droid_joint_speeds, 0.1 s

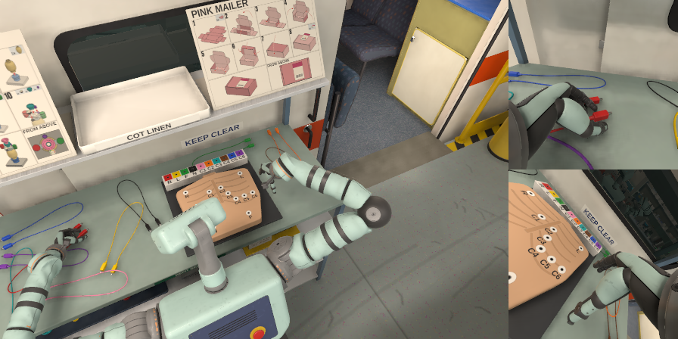R joints 76 138 -27 134 -85 69 -158, 441 -316 132, 0 0 -100, 100 0 0, 81, tips 13 -10 103, 18 89 104, 3 90 105. L joints 14 94 9 108 96 -33 77, 618 369 12, 33 -69 -64, -90 -43 0, 15, tips 12 -20 104, 13 -59 105, 5 -37 63. Torso joints 56. Base. Camera -223 49 1096, 58 -27 -76, -44 -90 -2

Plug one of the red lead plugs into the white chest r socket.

[-0.01, -0.01, 0.01, 0.00, 0.00, 0.00, 0.00, 0.00, 0.000, 0.000, 0.000, 0.000, 0.000, 0.000, 0.000, 0.000, 0.000, 0.02, 0.00, -0.04, 0.00, -0.01, 0.01, 0.00, 0.81, 0.000, 0.000, 0.000, 0.000, 0.000, 0.000, 0.000, 0.000, 0.000, 0.000, 0.000, 0.000, 0.00]
